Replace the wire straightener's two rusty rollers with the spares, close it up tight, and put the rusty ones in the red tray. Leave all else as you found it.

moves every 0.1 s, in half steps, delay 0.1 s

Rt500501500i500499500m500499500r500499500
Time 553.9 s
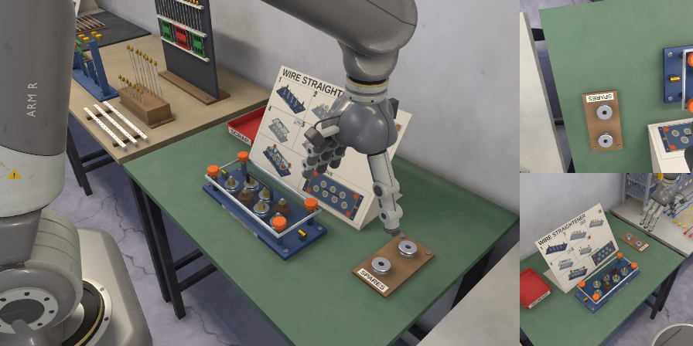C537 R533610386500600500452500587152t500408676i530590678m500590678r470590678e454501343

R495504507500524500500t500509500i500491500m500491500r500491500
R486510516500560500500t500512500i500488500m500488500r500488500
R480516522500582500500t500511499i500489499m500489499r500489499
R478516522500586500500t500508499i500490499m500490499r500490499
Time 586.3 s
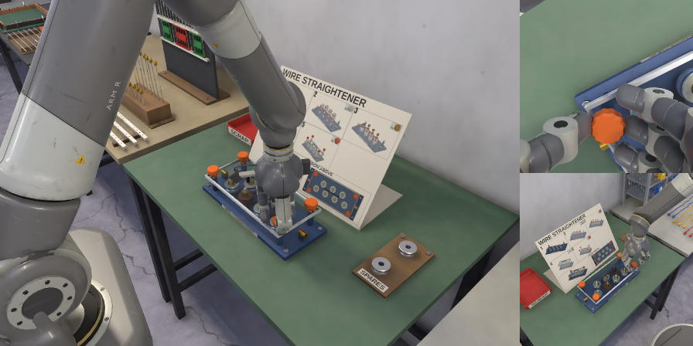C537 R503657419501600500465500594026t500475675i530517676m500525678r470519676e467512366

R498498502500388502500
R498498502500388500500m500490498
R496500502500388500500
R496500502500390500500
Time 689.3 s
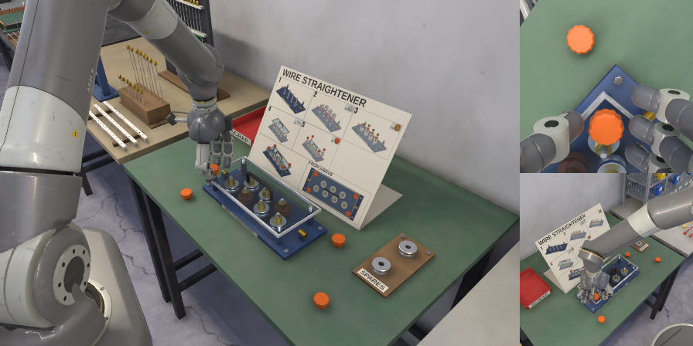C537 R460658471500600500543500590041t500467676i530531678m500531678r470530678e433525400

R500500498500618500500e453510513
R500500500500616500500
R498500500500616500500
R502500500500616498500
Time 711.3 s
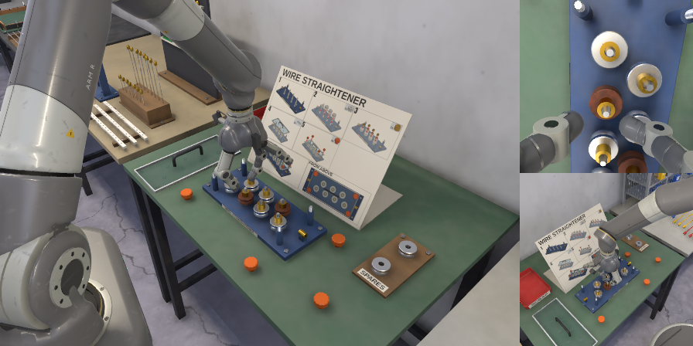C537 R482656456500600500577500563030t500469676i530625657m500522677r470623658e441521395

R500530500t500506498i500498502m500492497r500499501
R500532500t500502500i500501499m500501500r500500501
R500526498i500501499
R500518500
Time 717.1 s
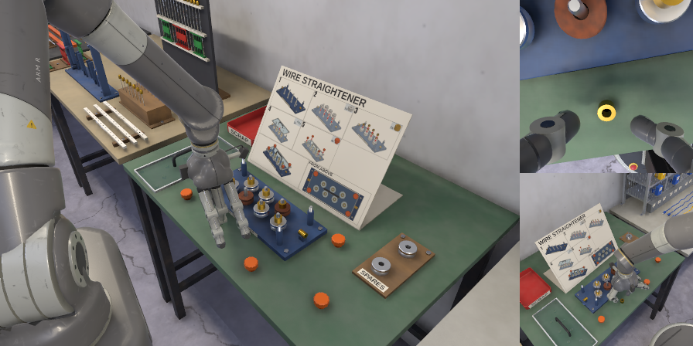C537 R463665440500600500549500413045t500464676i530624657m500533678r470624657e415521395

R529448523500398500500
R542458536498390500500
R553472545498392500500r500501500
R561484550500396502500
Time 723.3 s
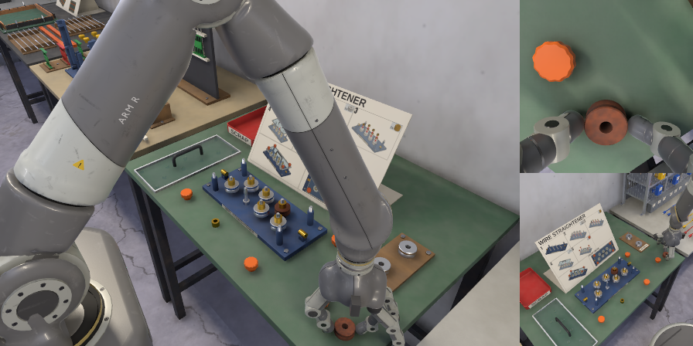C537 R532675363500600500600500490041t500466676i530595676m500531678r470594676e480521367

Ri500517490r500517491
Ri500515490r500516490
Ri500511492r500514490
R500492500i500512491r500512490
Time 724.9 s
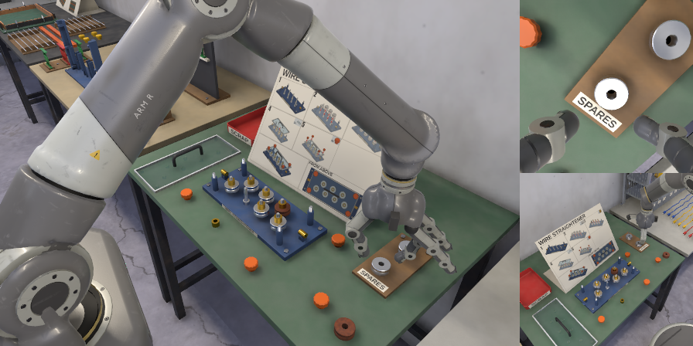C537 R557663399499600499597500476049t500463676i530625657m500535678r470625656e480535386

R502520502
R500512500
hold
hold
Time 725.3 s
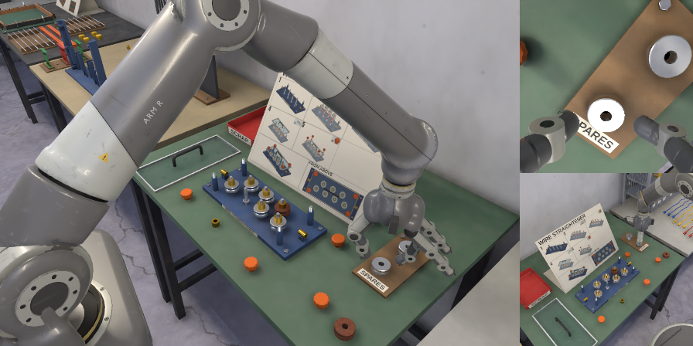C537 R557667400500600500597500475049t500463676i530625657m500535678r470625657e481536386

hold
hold
R500512500
R500526500
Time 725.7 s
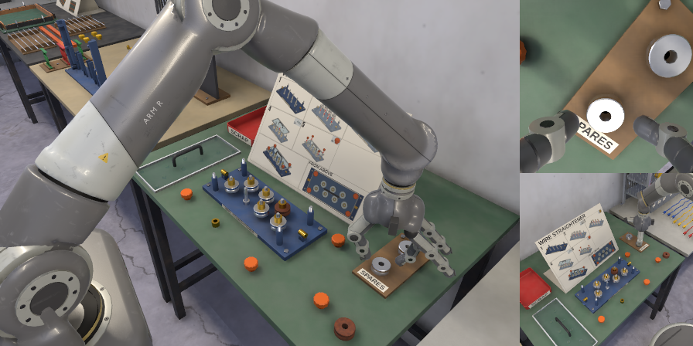C537 R557667400500600500597500475049t500463676i530625657m500535678r470625657e482537387

R500528498
R500520498
R498512500
hold
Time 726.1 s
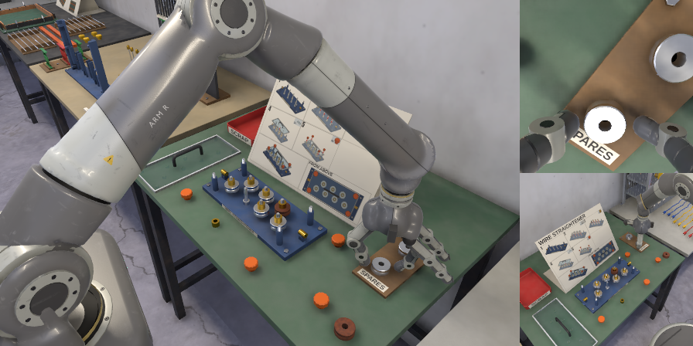C537 R557673399500600500597500475049t500463676i530625657m500535678r470625657e483539387

R500500500
hold
Rt500504500m500496500
Rt500505500m500495500
Rt500505500m500495500
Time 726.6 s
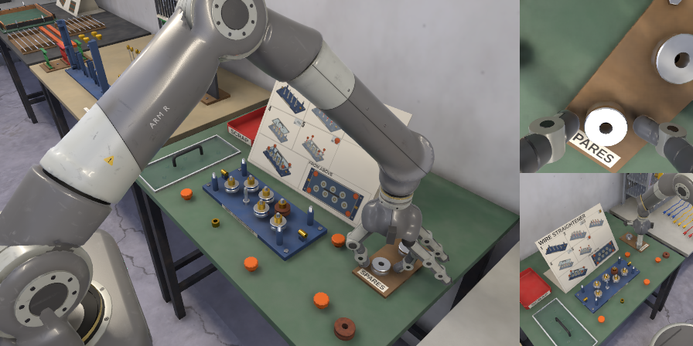C537 R557673399500600500597500475046t500464676i530625657m500534678r470625657e483539387

Rt500505500m500495500
Rt500505500m500495500
Rt500503499i500499501m500496499r500499501
Rt500506498i500495504m500491497r500495504
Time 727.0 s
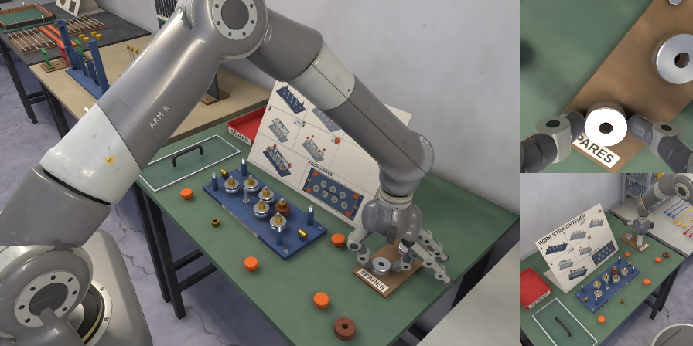C537 R557673399500600500597500475036t500469676i530624657m500529678r470625657e483539387

Rt500510497i500493506m500484495r500493506
R500496500t500512496i500492506m500482494r500493506
R500474500500498500500t500513496i500492506m500482494r500492506
R492450505500492500500i500492506m500482494r500492506
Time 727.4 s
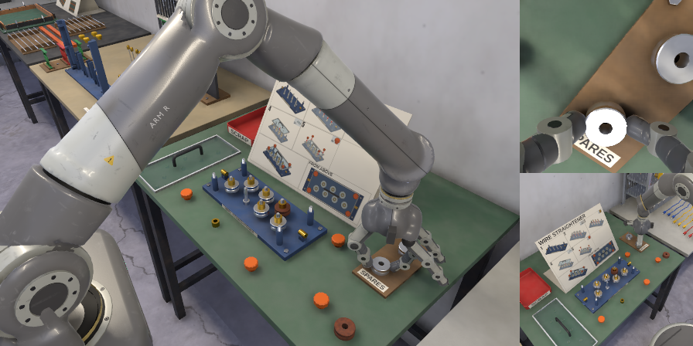C537 R557671399500600500597500475033t500470675i530616664m500527677r470617663e483538387

R466438526500480500500i500492505r500492506
R438438546500470500500i500492505r500492505
R416452565500468500500i500492505r500492505
R405468572500470502500i500492505r500492505
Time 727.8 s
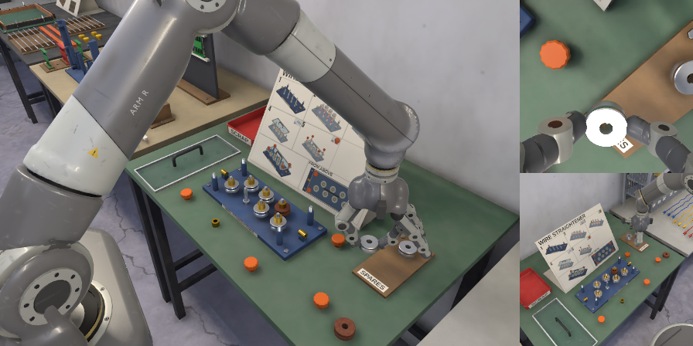C537 R545659408501600501600499494032t500471675i530607670m500527677r470607670e471527385

R403480574498470502500i500492505r500492505
R403482574498470500500i500491504r500493504
R401482574500470500500e439478514
R401480574500470502500e441482512
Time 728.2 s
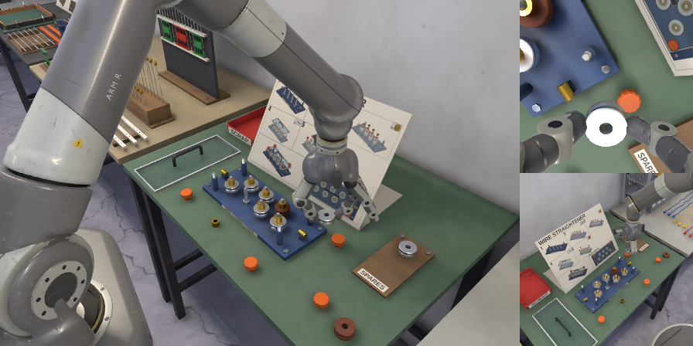C537 R524654425501600500599499517032t500471675i530596675m500527677r470599675e458521388

R401482574498470502500
R403484574498470502500i500499501r500498501
R403482574500470500500
R403484572500470500500
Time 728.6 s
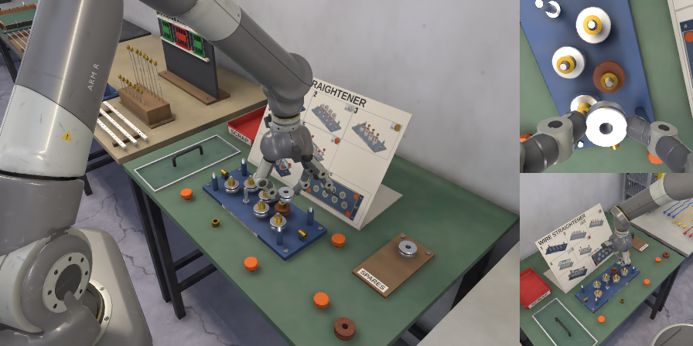C537 R502651441501600500592499539032t500471675i530595676m500527677r470598676e446518389

R403494570500470502500
R410508567500472502500
R440524546500474500500
R470536523500478500500
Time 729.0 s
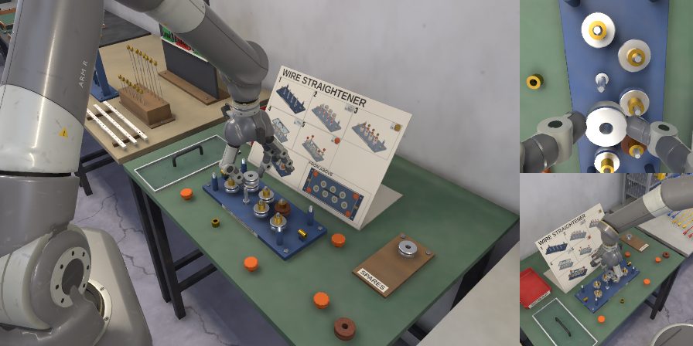C537 R484652455501600499581500558032t500471675i530594676m500527677r470597676e440520393

R491530507502486502500
R500518502
hold
hold
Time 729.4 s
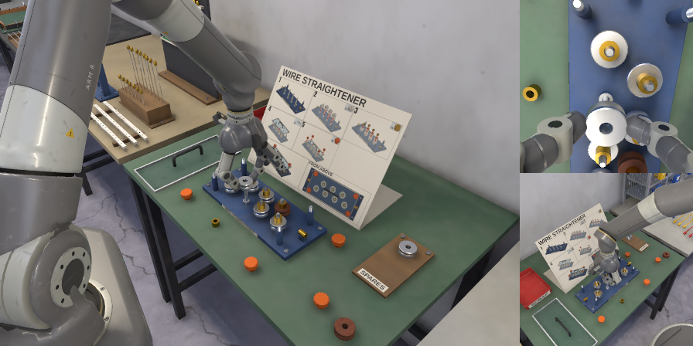C537 R482657456500600500577500563032t500471675i530594676m500527677r470597676e441522395

hold
hold
R500504498
R500510498
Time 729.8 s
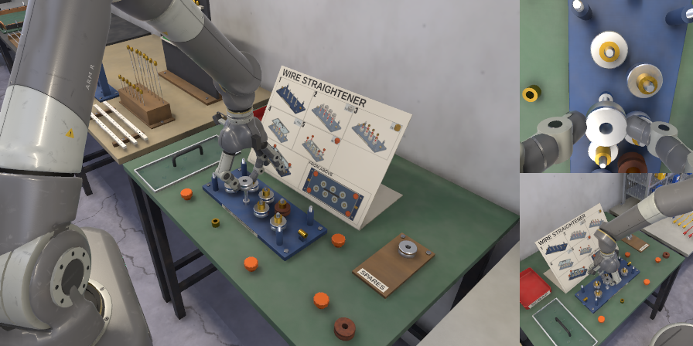C537 R482657456500600500577500563032t500471675i530594676m500527677r470597676e441522395

R500514500
R500514500
R500520500
R500528498
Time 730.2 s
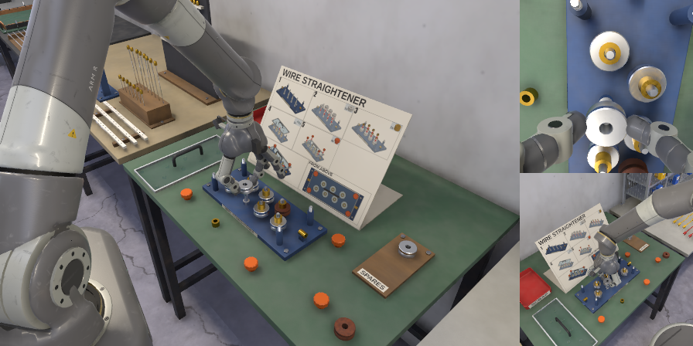C537 R482661456500600500578500563032t500471675i530594676m500527677r470597676e442524397

R500530500
R500528500
R500524500
R500518500
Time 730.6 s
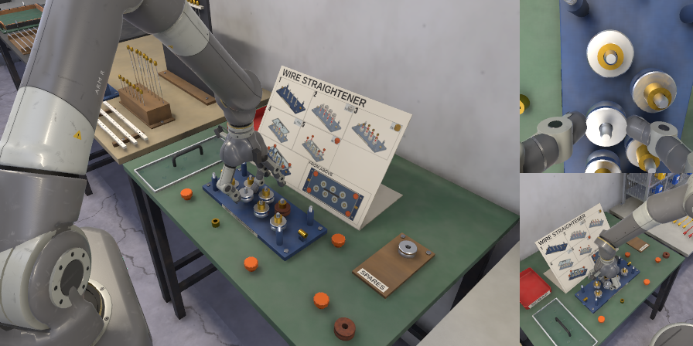C537 R482668456500600500578500563032t500471675i530594676m500527677r470597676e443527400

hold
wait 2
R500500498
Rt500509498m500486496
Rt500503499m500495499
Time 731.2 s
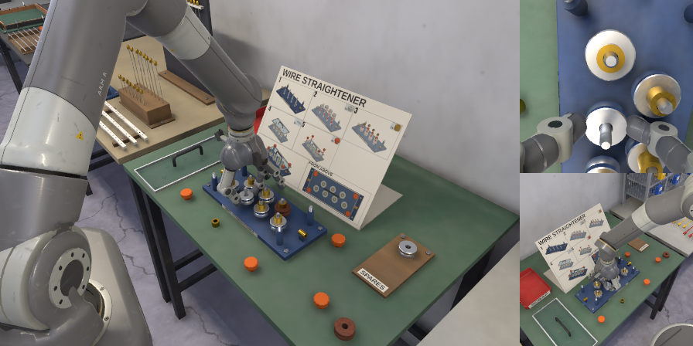C537 R482669456500600500578500563033t500471675i530594676m500527677r470597676e443527400

R500500500t500499500m500501500
Rt500498500m500502500
Rt500497500m500503500
Rt500497500m500503500
hold
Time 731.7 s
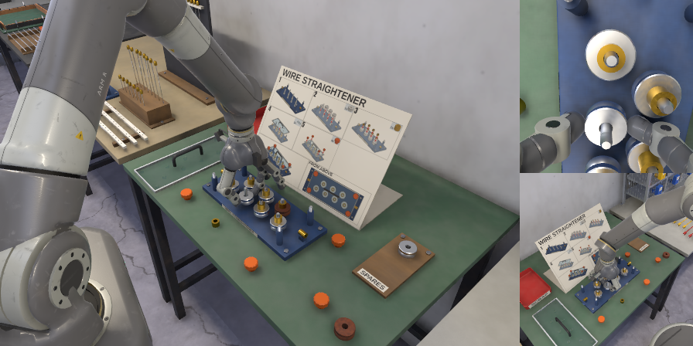C537 R482669456500600500578500563038t500468675i530594676m500530678r470597676e443528400

Ri500509496m500502500r500508496
R500496500t500499500i500517491r500516491
R500478500t500499500i500517490m500501500r500521487
R500458498500502500500i500516489m500501500r500517488
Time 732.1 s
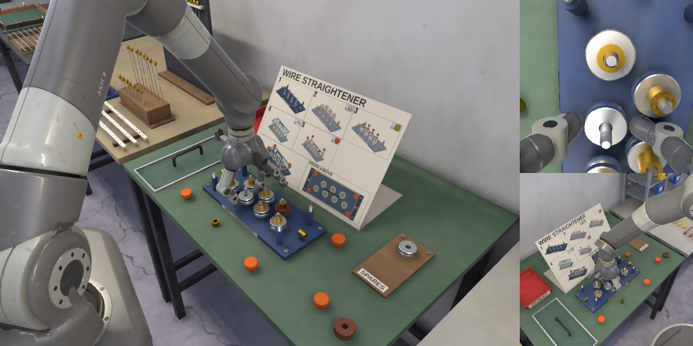C537 R482667456500600500578500563042t500466676i530608670m500532678r470611668e443526400

R500446498500508500500i500514489r500511491
R498446498498522500500i500512491r500508493
R487454489498558500500t500499500i500508494r500505496
R471466477500594500500i500504497r500505496e440478488
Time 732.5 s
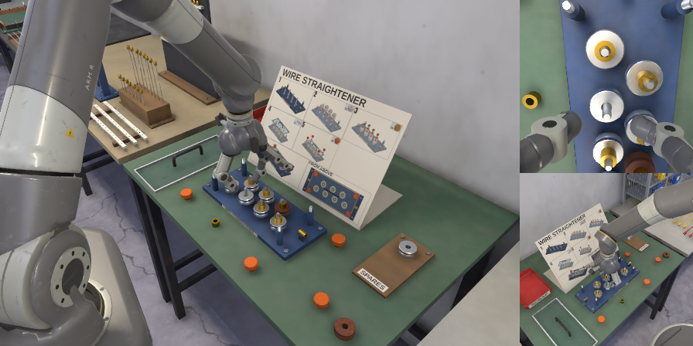C537 R481656455500600500590500544043t500466676i530624658m500533678r470621660e438521395

R452484461500606500500e430478485
R436500448500606500500e430480481
R436516446498606500500r500502498e432488487
R443526452498608500500e435500497
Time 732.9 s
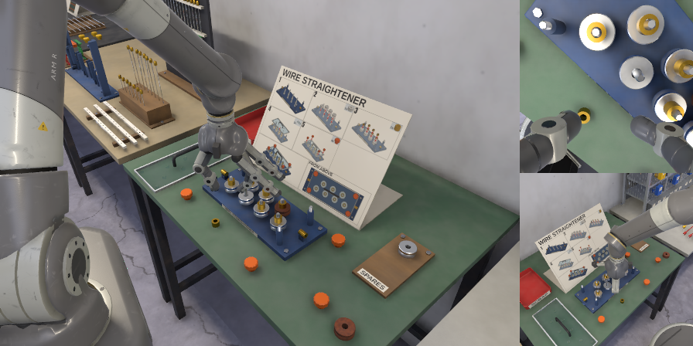C537 R469655445500600500593500464044t500465676i530625657m500533678r470623659e423517391

R460540466500600500500e447516513
R480548482500584500500
R493550493498552500500
R498546498
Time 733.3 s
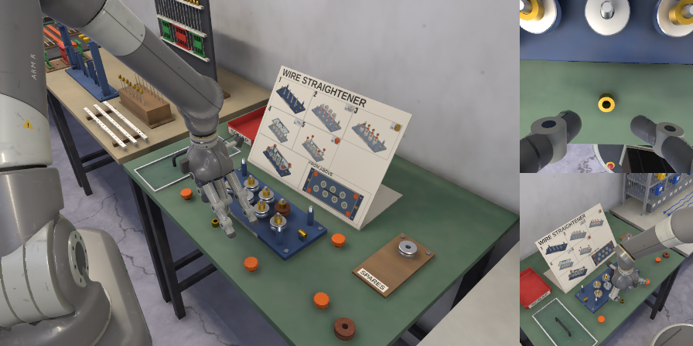C537 R463665440500600500555500416044t500465676i530625657m500533678r470623659e414522396

R500534500
R500518500
R500508500
hold
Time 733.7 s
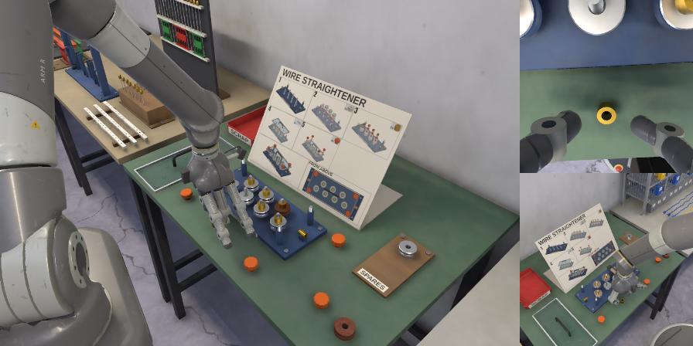C537 R463670440500600500555500416044t500465676i530625657m500533678r470623659e415525399

hold
hold
R500510498t500504500m500495500r500502498
R500522498
R500524500t500504500
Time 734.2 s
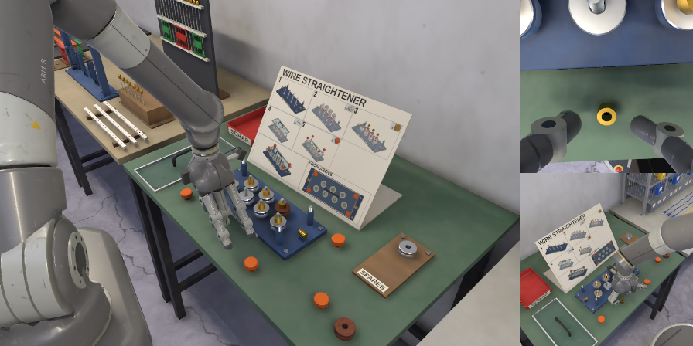C537 R463672439500600499555500416041t500466676i530625657m500531678r470623659e416526401

R500516500t500504500m500496500
R500508498t500501500m500499500
R500502500t500504499i500498501m500492498r500501499
Rt500501500i500500499m500498500r500502498
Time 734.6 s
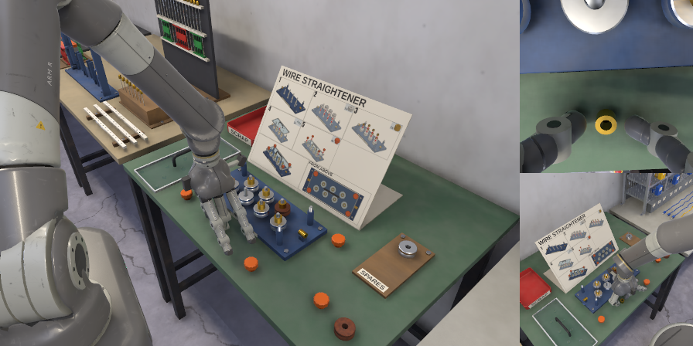C537 R463675439500600500555500416033t500470675i530625657m500527678r470622659e417527402

Rt500505499i500499501m500492498r500501499
Rt500502501i500502498m500499501r500503497
Rt500509501m500497501
Rt500505501m500498501r500504496
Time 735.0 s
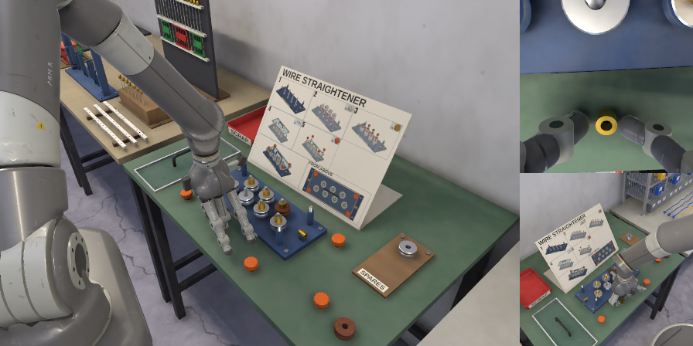C537 R463675440500600500555500416025t500473675i530624657m500521677r470621661e417527402

Rm500496500
Ri500504496m500498499
Rt500505498i500503498m500494498r500502498
Rt500508497i500499501m500490496r500498502
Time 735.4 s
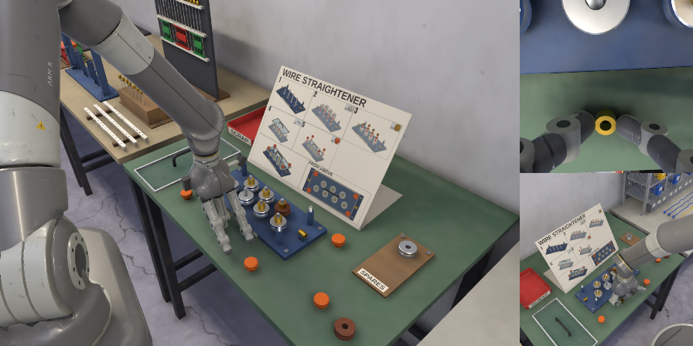C537 R463675440500600500555500416017t500477676i530620662m500518677r470620661e417527402

Ri500494504m500489496r500494505
Ri500491507m500490497r500493506
Ri500492506r500492506
Ri500492505r500494504
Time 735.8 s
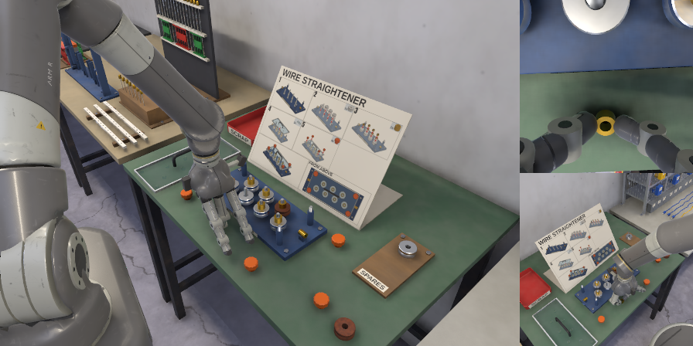C537 R463675440500600500555500416014t500479675i530614666m500517677r470614666e417527402

Ri500492505r500495503
Ri500493504
Ri500492504r500495503
Rr500494503
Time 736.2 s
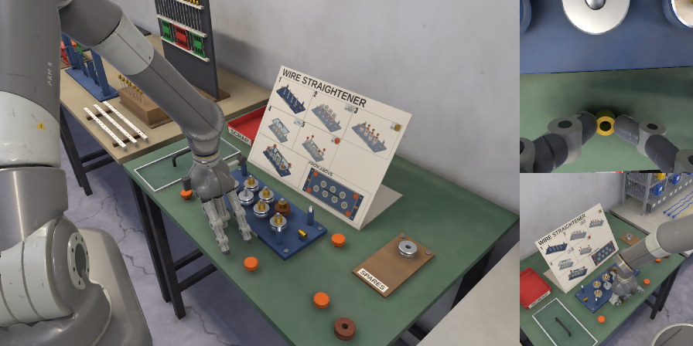C537 R463675440500600500555500416014t500479675i530605671m500517677r470607670e417527402

Ri500494503r500494503
Ri500494503r500495502
Rr500495502
R500496500i500496502r500495502
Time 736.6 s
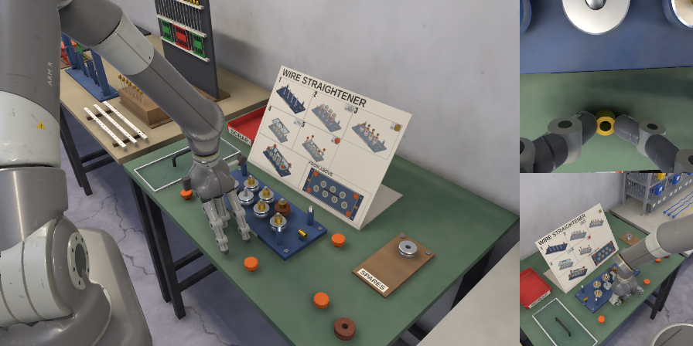C537 R463675440500600500555500416014t500479675i530597675m500517677r470600674e417527402

R500476500r500495502
R500452500
R500438498500494500500
R502434500500482500500
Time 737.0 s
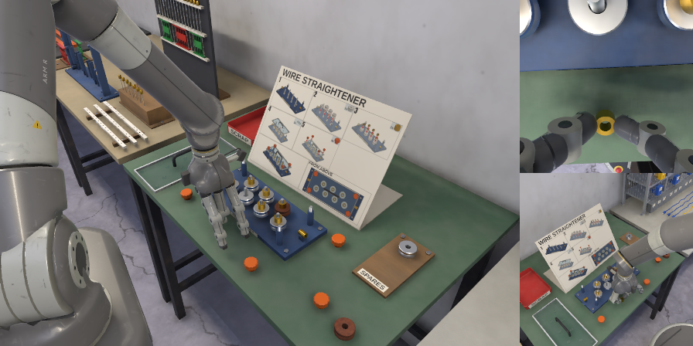C537 R463668440500600500555500417014t500479675i530595676m500517677r470595676e415522396

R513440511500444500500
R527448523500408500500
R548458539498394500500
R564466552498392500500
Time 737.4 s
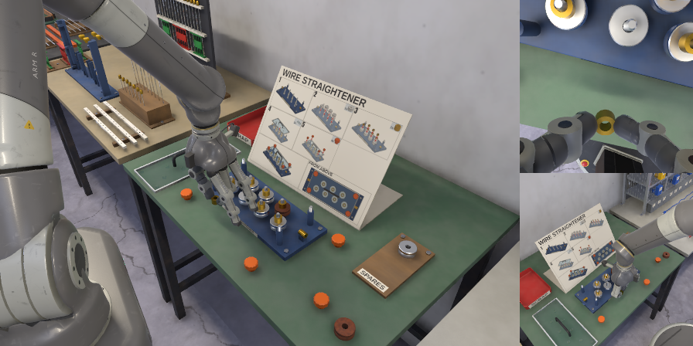C537 R467655443500600501589500454014t500479675i530595677m500517677r470595676e423516390

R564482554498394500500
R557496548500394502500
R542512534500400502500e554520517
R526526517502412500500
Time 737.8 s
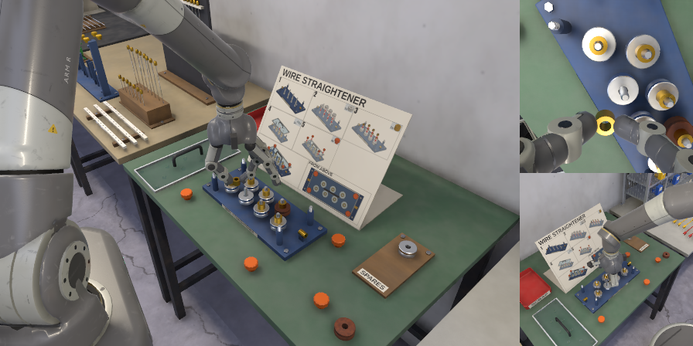C537 R480652454500600500594500534009t500481675i530595677m500513676r470595676e437520394

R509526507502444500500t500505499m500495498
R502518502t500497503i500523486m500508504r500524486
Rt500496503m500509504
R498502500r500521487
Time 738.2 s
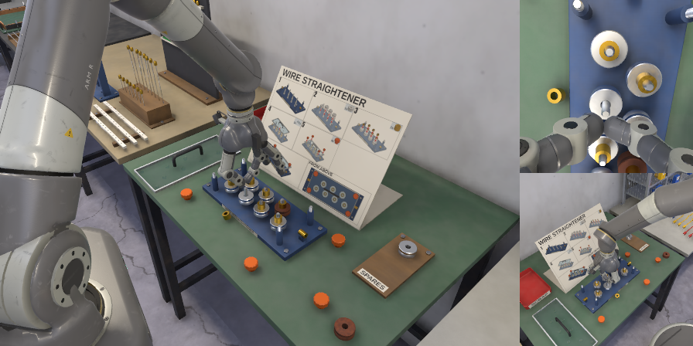C537 R482657456500600500577500563003t500484674i530605671m500511676r470606670e440522395

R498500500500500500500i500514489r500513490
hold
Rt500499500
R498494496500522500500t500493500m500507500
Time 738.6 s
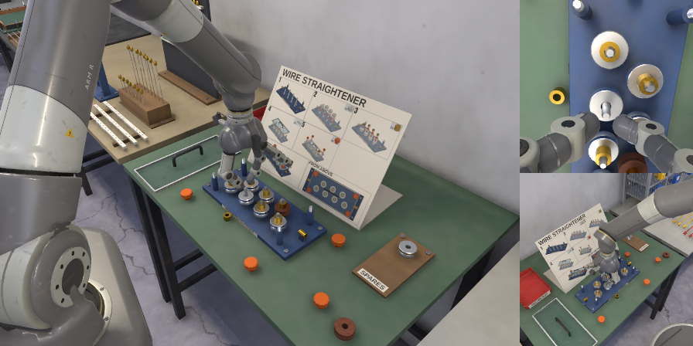C537 R482657456500600500577500563011t500482676i530623658m500516678r470624658e440522396

R491484491500560500500
R478484480500588500500
R465496467500598500500
R460510464500600500500
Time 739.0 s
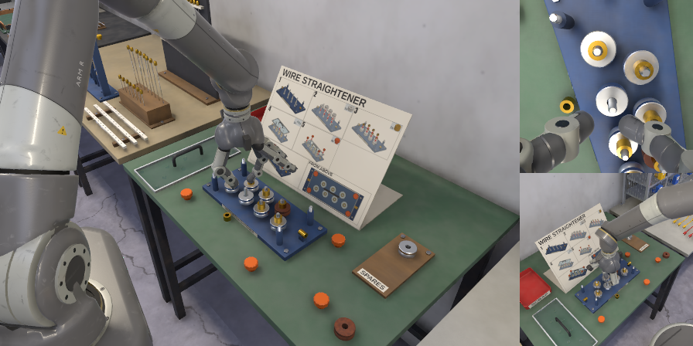C537 R479655453500600500598500519024t500475676i530624657m500523678r470625657e432520394

R460522466500602500500
R467534471500602500500
R478544480500602498500e449528529
R489546487498582498500e459534534
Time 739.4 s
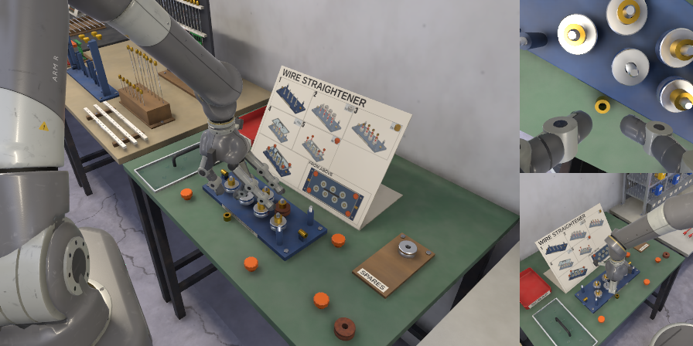C537 R471661446500600500583501444025t500475676i530624657m500523678r470625657e421522397

R495544494500548500500e481532530
R500534498500520500500e498522520
R502522498500506500500e503512512
R500512500
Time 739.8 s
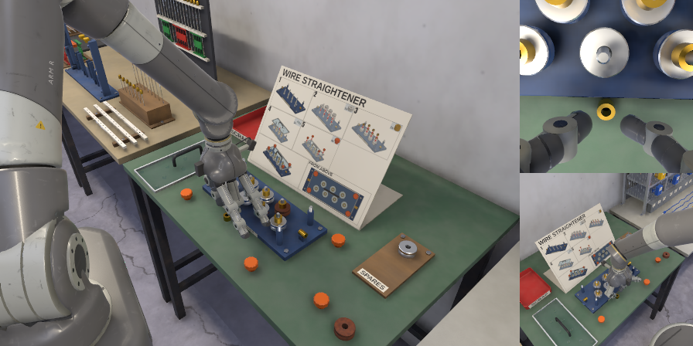C537 R470669445500600500560500420025t500475676i530624657m500523678r470625657e419527402

hold
hold
hold
hold
R500508500
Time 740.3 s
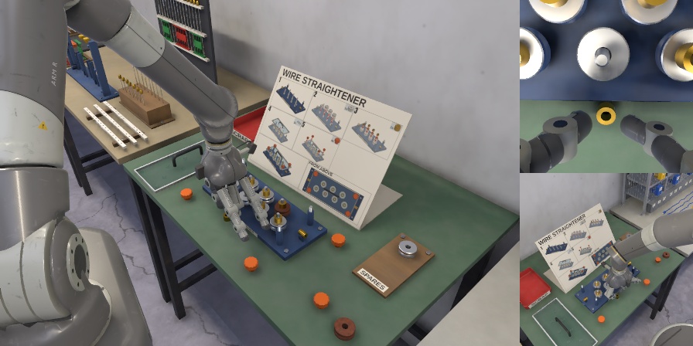C537 R470670445500600500560500420025t500475676i530624657m500523678r470625657e419528403

R500518500
R500522500
R500520500
R500512500
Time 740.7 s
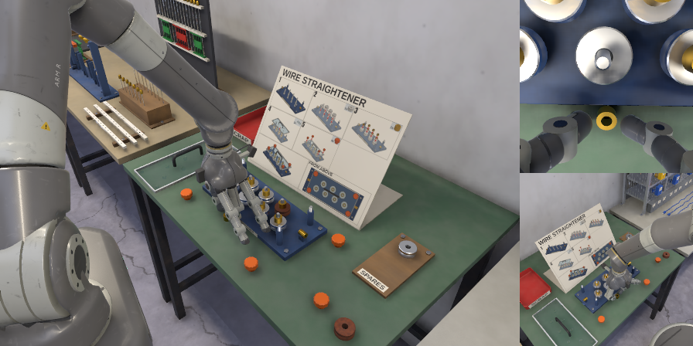C537 R470674445500600500560500420025t500475676i530624657m500523678r470625657e420530405

hold
hold
Rt500504500m500496500
R500498500t500505500m500495500
Rt500505500
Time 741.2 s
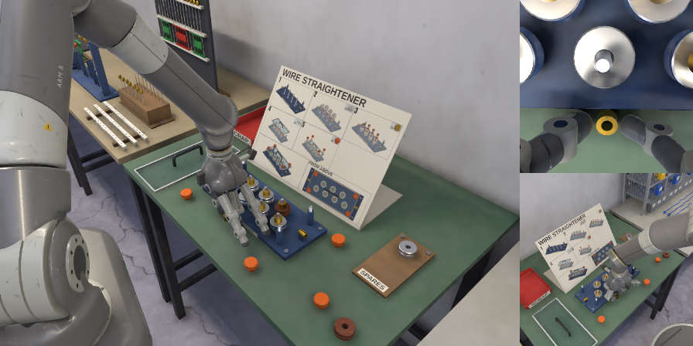C537 R470675445500600500560500420022t500476676i530624657m500522678r470625657e420530405

Rt500502499m500498499
Rt500504499i500497503m500494498r500498502
Rt500507497i500493506m500489496r500494505
Rm500489496r500491508
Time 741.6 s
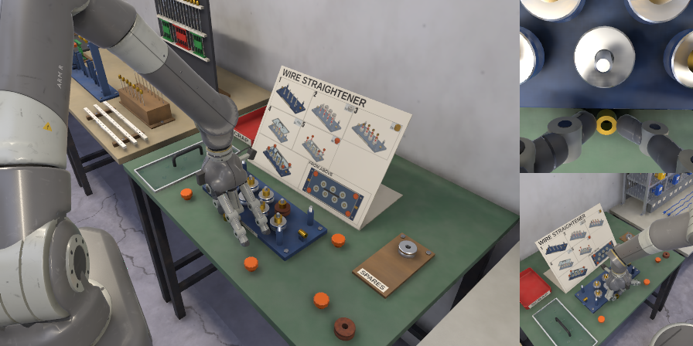C537 R470675445500600500560500420016t500479676i530623658m500518678r470624658e420530405

R500496500t500507497i500492506r500491507
R500476500t500507498i500492506m500490497r500492506
R500452498i500492506r500492506
R500438498500496500500i500492505r500492505
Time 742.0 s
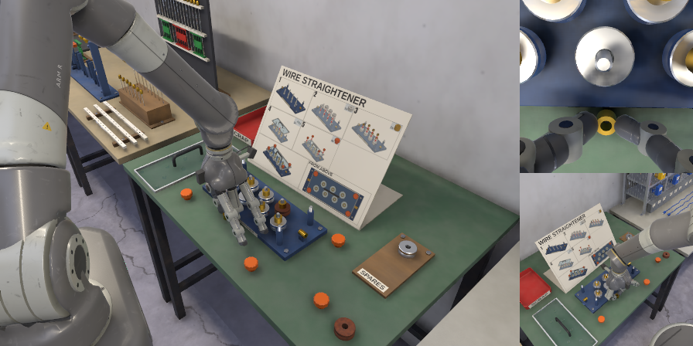C537 R470671445500600500560500420014t500480675i530614666m500518677r470613666e419527402

R502434500500484500500i500492505r500492505
R507438505500448500500i500492505r500495503
R513446513498410500500i500492505r500494503
R526458521498394500500i500492504r500495503
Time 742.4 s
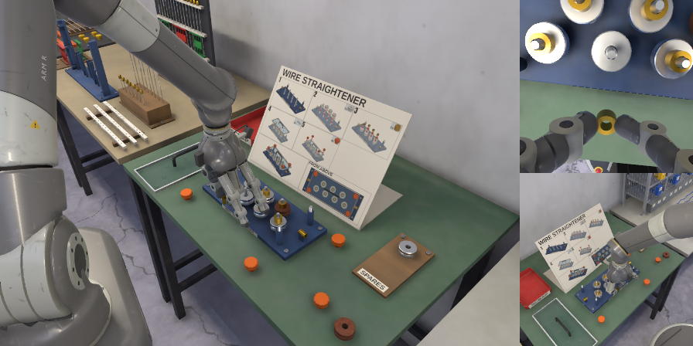C537 R471657446500600501580500440014t500480675i530604672m500518678r470605672e422519394

R535472531498392500500
R542486538498392502500i500496502r500496502
R542498540500394502500i500496501r500498501
R533514527500404500500e545516511
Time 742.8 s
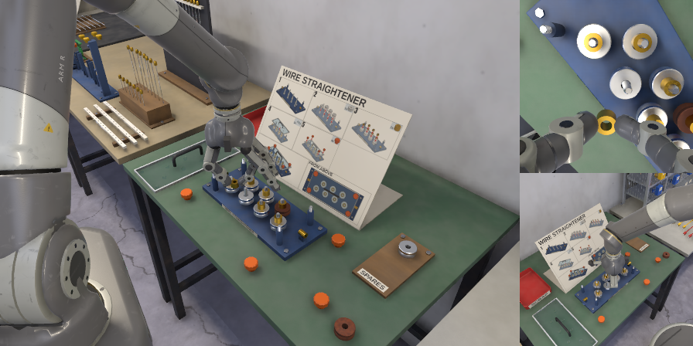C537 R479652453500600500598500519014t500480675i530597675m500518678r470600675e435519393

R518524514500420500500i500498501r500498500e533516511
R505522506502454500500
R502516502502484500500
R500508498r500497501
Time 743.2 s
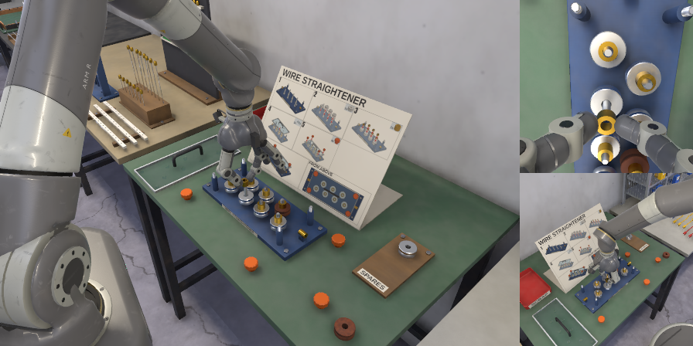C537 R482657456500600500578500563014t500480675i530595676m500518678r470597675e440522395

hold
hold
hold
R500506500
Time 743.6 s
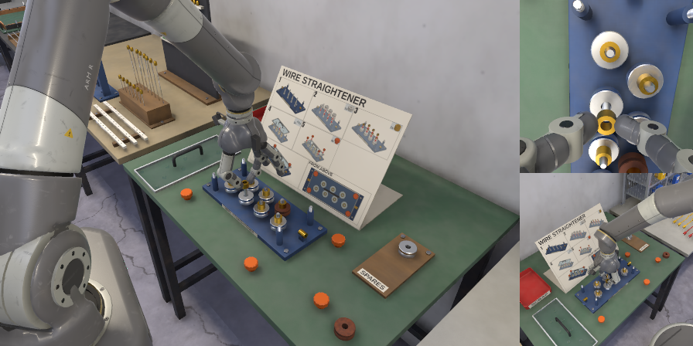C537 R482657456500600500578500563014t500480675i530595676m500518678r470595676e440522395

R502512500
R502520500
R500524500
R500526500
